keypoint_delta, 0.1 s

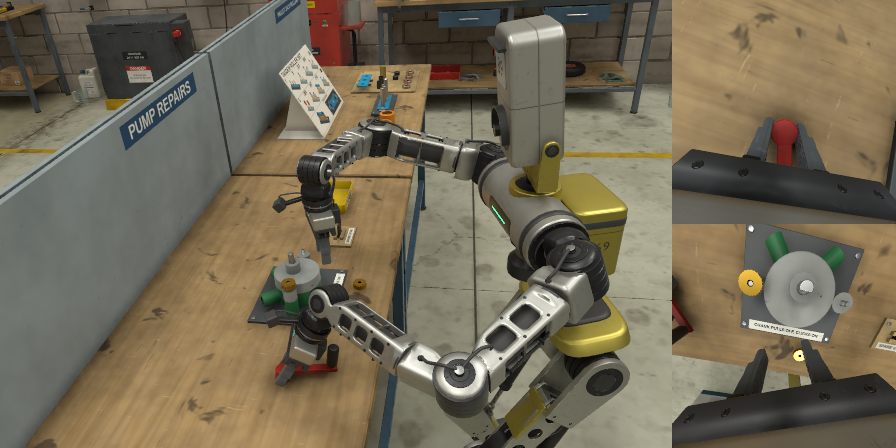R -86 734 1103, 1 100 0, -24 0 97, 47. L -176 858 856, -53 85 0, 4 3 100, 31. Base. Camera 1725, -4 51 86, 100 8 0

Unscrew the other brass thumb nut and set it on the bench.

R475496485487500498508500502 L500500500499500490500500510 B500500500
